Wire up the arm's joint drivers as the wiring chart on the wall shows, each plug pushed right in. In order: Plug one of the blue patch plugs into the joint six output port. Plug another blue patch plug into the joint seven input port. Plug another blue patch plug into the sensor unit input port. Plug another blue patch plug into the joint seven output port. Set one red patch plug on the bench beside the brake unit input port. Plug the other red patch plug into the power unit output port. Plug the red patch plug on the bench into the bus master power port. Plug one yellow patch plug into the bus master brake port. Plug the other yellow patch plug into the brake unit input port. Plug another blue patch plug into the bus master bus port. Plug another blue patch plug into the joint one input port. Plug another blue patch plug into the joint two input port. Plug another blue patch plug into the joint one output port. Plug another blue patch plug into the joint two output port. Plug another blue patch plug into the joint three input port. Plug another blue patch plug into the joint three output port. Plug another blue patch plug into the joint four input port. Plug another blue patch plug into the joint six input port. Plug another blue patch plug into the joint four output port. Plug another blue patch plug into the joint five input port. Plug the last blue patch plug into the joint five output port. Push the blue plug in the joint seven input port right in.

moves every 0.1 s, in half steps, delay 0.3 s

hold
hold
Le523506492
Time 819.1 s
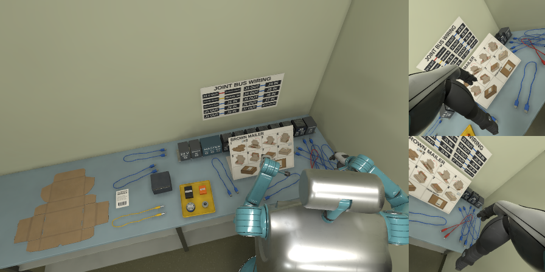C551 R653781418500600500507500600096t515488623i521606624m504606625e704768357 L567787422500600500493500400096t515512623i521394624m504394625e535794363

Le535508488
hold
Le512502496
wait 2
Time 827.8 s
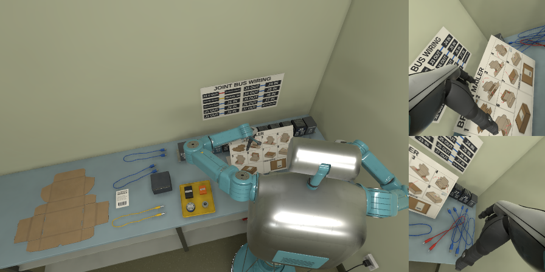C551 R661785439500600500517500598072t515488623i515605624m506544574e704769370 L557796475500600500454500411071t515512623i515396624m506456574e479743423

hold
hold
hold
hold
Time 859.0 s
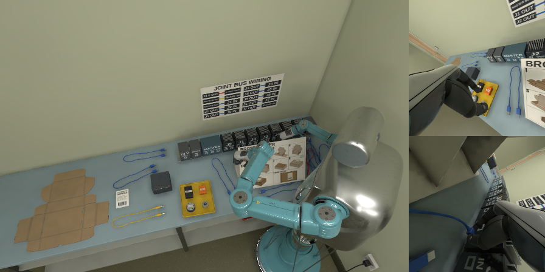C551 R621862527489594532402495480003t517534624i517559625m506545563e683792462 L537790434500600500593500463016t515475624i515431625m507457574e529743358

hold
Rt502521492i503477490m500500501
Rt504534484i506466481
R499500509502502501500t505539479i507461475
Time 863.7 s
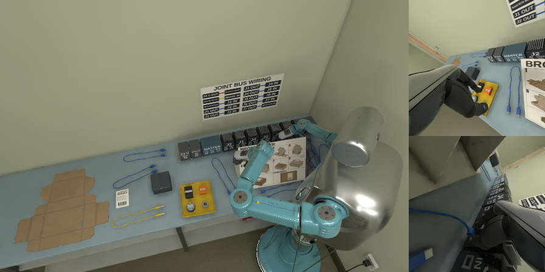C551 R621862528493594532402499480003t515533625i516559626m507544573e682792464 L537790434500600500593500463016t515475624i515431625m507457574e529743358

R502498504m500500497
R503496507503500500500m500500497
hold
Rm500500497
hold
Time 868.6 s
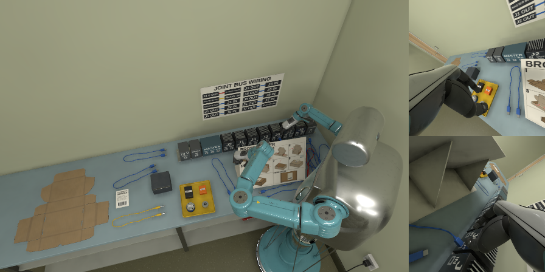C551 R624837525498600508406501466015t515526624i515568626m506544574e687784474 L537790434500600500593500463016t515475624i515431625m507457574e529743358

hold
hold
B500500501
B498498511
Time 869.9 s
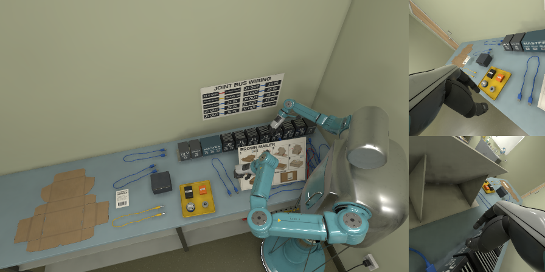C551 R603833520500600501418500443015t515526624i515568626m506544574e673781488 L537790412500600500599500484016t515475624i515431625m507457574e544743338

hold
hold
R503502500
R511506498502496501500
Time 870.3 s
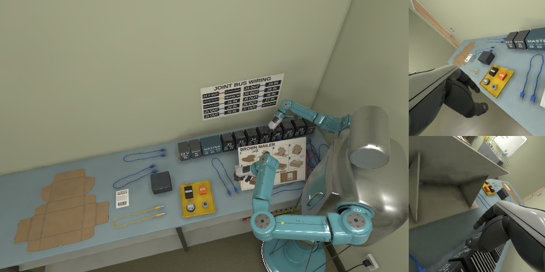C551 R600833520500600501419500442015t515526624i515568626m506544574e670781490 L537790410500600500599500486016t515475624i515431625m507457574e546743335

R524512497505488503500
R542524496510480507500
R561536494512472511500
R579546492514464515500
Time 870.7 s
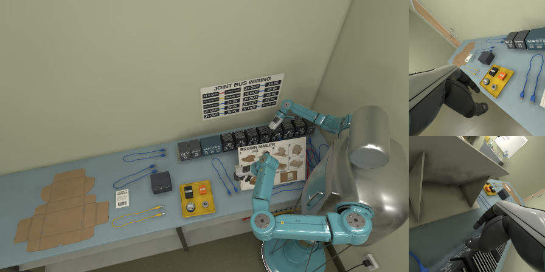C551 R602834519499600501420500440015t515526624i515568626m506544574e671781489 L537790410500600500599500486016t515475624i515431625m507457574e546743335

R592552491514460518500
R596554492513458519500
R597552495513460519500
R592546499510466517500
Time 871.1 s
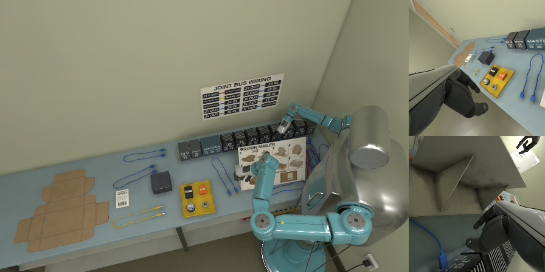C551 R616842518489599510436500423015t515526624i515568626m506544574e680781486 L537790410500600500599500486016t515475624i515431625m507457574e546743335

R584538503508474513500
R569526507504482508500
R553514508502490504500
R536508508
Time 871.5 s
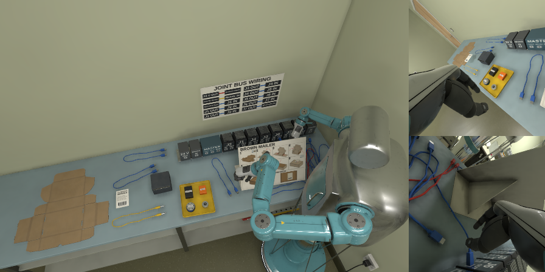C551 R635852518472595512459500409015t515526624i515568626m506544574e691781482 L537790410500600500599500486016t515475624i515431625m507457574e546743335

R523504506
R512502504
hold
hold
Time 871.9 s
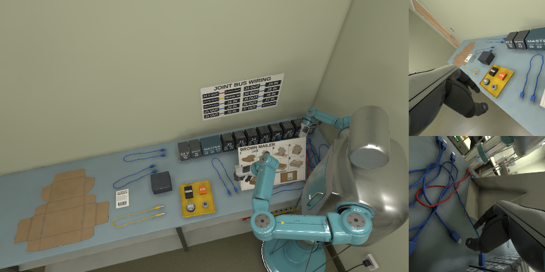C551 R645855519468594512464500407015t515526624i515568626m506544574e693779481 L537790410500600500599500486016t515475624i515431625m507457574e546743335

hold
R497512500
R496528499
R494542498501498498500
R493550500
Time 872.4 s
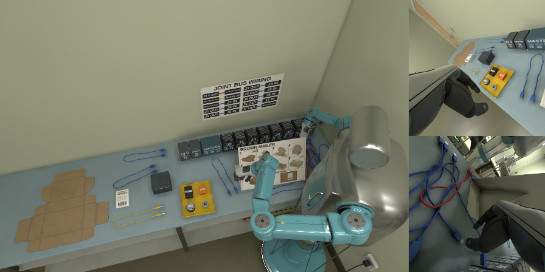C551 R646855520469594512464500407015t515526624i515568626m506544574e694779481 L537790410500600500599500486016t515475624i515431625m507457574e546743335

R494546501
R498536499
R500524497
R500514500
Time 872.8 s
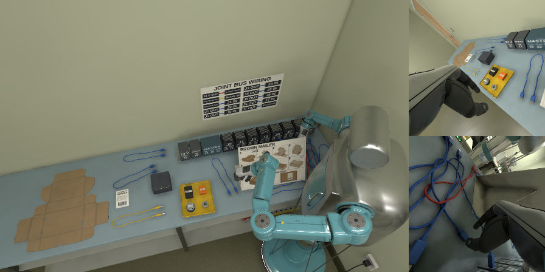C551 R645864520469594512465500406015t515526624i515568626m506544574e687782483 L537790410500600500599500486016t515475624i515431625m507457574e546743335

hold
R500502500
hold
R500500500
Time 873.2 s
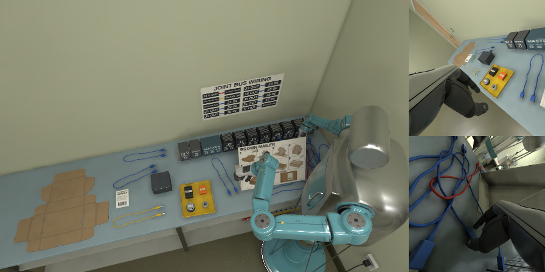C551 R645869519469594512465500406015t515526624i515568626m506544574e682783484 L537790410500600500599500486016t515475624i515431625m507457574e546743335

Rt500502500i500496499
Rt500504500i500494500
hold
Rt500504500i501495500
Rt500503500i501494500
Rt500503500i501494500
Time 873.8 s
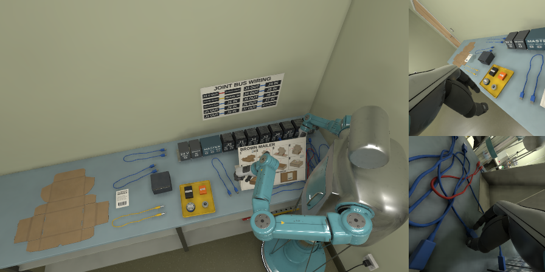C551 R645870519469594512465501406012t515527624i515565625m506544574e682783484 L537790410500600500599500486016t515475624i515431625m507457574e546743335

Rt499503500i500495500
Rt500503499i500496498m500500499
Rt501511497i502490496m500500497
Rt502517494i503484493
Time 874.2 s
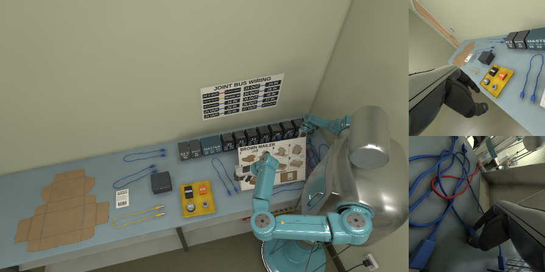C551 R645869519469594512465501406006t515531624i516559626m506544574e682783484 L537790410500600500599500486016t515475624i515431625m507457574e546743335

Rt502518494i503484493m500500497
R500494500t502518494i503483493m500500497
R500486500m500500497
R496478499500504500500m500500497 L504502505500504500500
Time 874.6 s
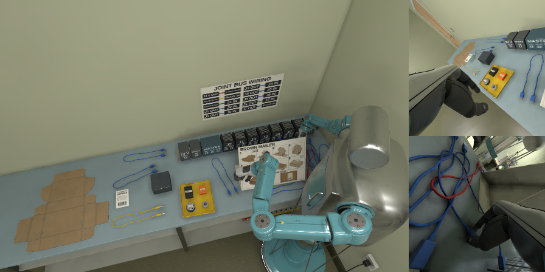C551 R645869520469594512465501406004t515532624i516558625m506544572e682783484 L537790410500600500599500486016t515475624i515431625m507457574e546743335

R490474497500510500500m500500497 L511506513500508500500
R476474495499520502500 L525512527500518500500
R460478494499532502500m500500497 L539518545500528500500
R444478492500546500500 L555528561500540500500
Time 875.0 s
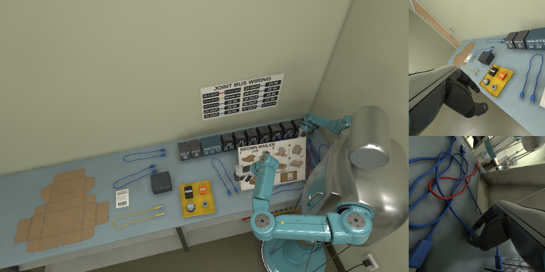C551 R645867520469594513464501407003t515532624i518557625m506544569e685783483 L537790411500600500599500485016t515475624i515431625m507457574e546743335

R433476494500556500500t503517494m500500497 L567536572500550500500e511512540
R429470496499560502500 L572540571500556500500e514512539
R433464501499562502500 L571540565500556500500e515514535
R453470508499560502500m500501499 L564536555503550500500e514514529
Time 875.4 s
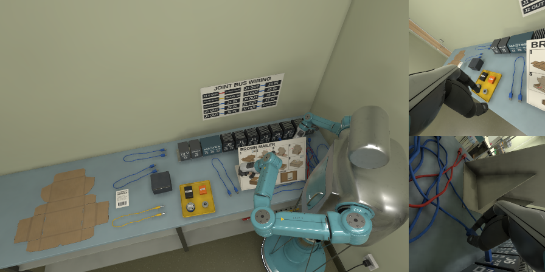C551 R637862519473594519444501417003t515532624i518557625m506544566e691784477 L545794420500600500594500466016t515475624i515431625m507457574e548745341

R476484513500556503500 L552530544503540500500
R501502516500546503500 L535520530501528498500
R518518515500536500500 L522512518501516498500
R521520512500526500500 L513506509501510498500
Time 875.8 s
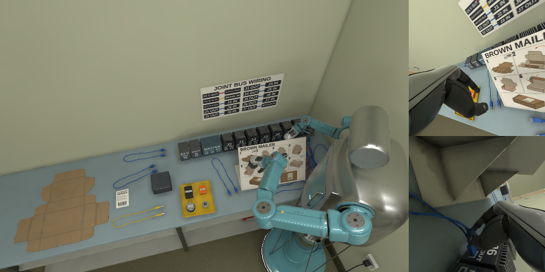C551 R624855519484595528413500450003t515533624i518558625m506544564e693788468 L560802434500600500574500432016t515475624i515431625m507457574e551748349

R516516509500516500500 L507504505
R509508504500508500500t504517494
hold
hold
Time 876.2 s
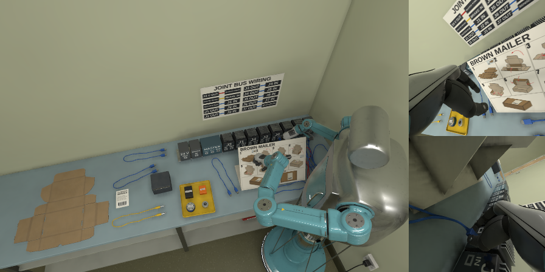C551 R626857523492594532403500476004t515533624i518558625m506545563e693791461 L565805439500600500562500422016t515475624i515431625m507457574e552749351

hold
R508506503502500501500
R516510509502502504500
R525514513501504506500
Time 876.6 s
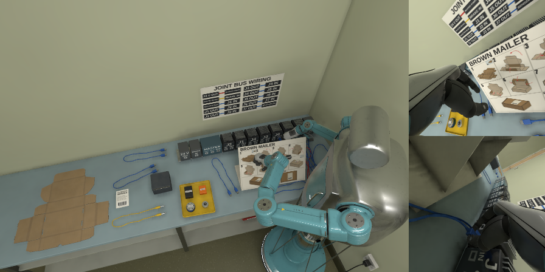C551 R627858523493594532402499480004t516533624i518558625m506545563e693791461 L566806439500600500562500422016t515475624i515431625m507457574e553749352

R526514516501504506500
R520512514501502506500
R510506510
hold
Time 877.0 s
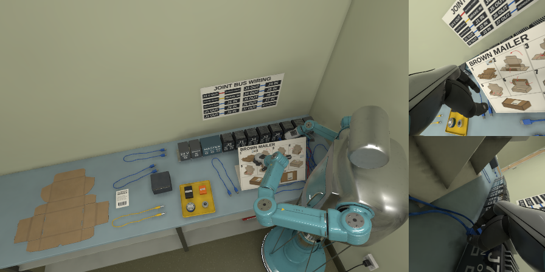C551 R630860525491594533402497481004t516533624i518558625m506545563e693791460 L566806439501600500562500422016t515475624i515431625m507457574e552749352

hold
R500500500
hold
hold
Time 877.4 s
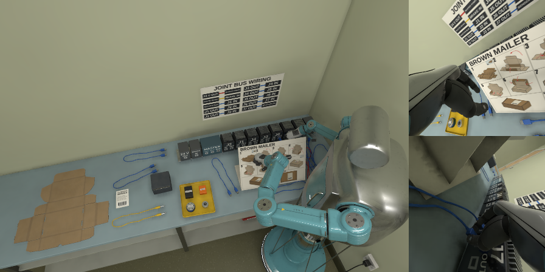C551 R633862527489594533402495482004t516533624i518558625m506545563e693791461 L566806439501600500562500422016t515475624i515431625m507457574e552749352

R499500502
R499500502498498499500
R499498502t504517494
R498498503498498499500
R497500508
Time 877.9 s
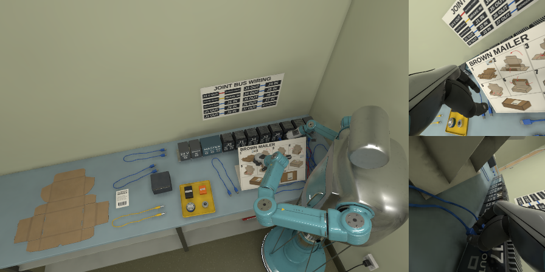C551 R633862527489594533402495482004t516533624i518558625m506545563e693791461 L566806439501600500562500422016t515475624i515431625m507457574e552749352

R499500509500498500500
R499500509
R499500509
R499498512
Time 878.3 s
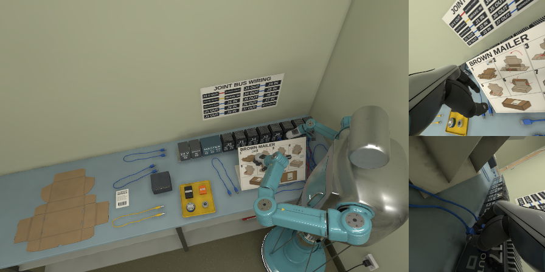C551 R632862528489594532402495481004t518532624i518558625m506545563e692790463 L566806439501600500562500422016t515475624i515431625m507457574e552749352

R499498512
Rt499517495
hold
hold
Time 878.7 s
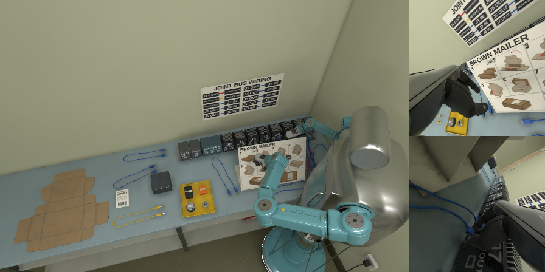C551 R632861529489594532402495480003t520533624i518558625m506545563e692790464 L566806439501600500562500422016t515475624i515431625m507457574e552749351

hold
R503500507
R503500502
R502500497t497516494
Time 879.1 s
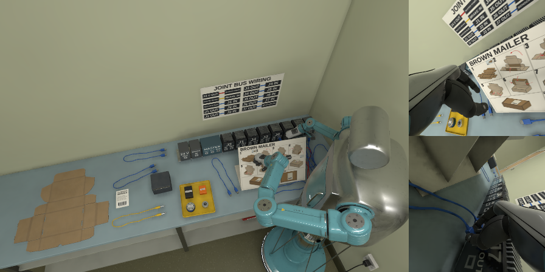C551 R632861529489594532402495480003t521533624i518558625m506545563e691790464 L566806439501600500562500422016t515475624i515431625m507457574e552749351

R503500492
R503500490
R503500490
hold
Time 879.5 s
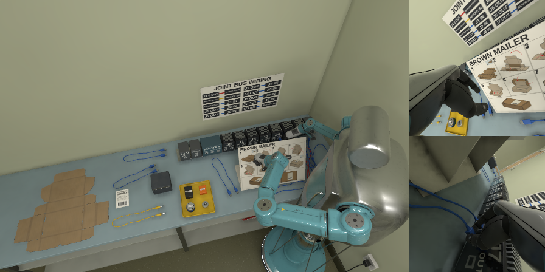C551 R632861529489594532402495480004t518533624i518558625m506545563e692790464 L566806439501600500562500422016t515475624i515431625m507457574e552749352

hold
Rt502517494
hold
hold
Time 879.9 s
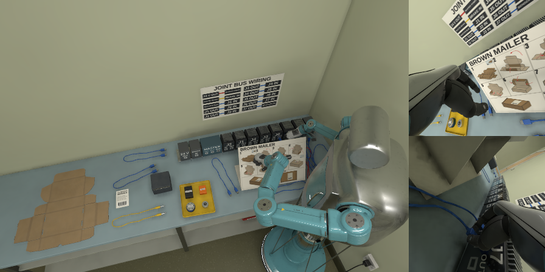C551 R633861527489594532402495480004t516533624i518558625m506545563e693790462 L566806439501600500562500422016t515475624i515431625m507457574e552749352

R500500500499500502500
R499502502
R498502503500502503500
R498502503
